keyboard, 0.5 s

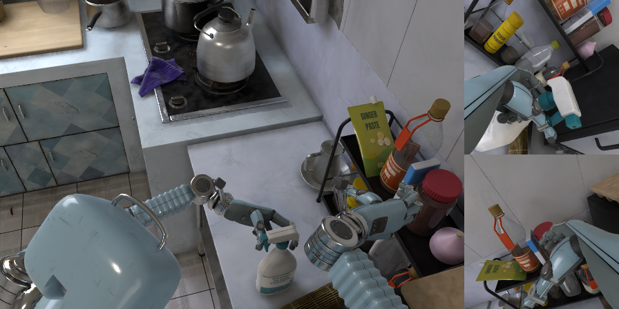R 308 730 569, -14 43 89, 98 16 7, 108, tips 16 23 126, 25 155 127, 7 155 127, -11 156 122, -28 156 103. L 131 1006 603, 23 6 -97, -92 -29 -24, 82, tips 15 -40 127, 25 -138 128, 7 -138 128, -10 -63 72, -21 -61 62. Camera 1236, 1 74 67, 100 -2 0

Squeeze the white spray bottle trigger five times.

L> r1 q1 x10 thumb 1 -4 0 index 0 4 -1 middle 0 5 0
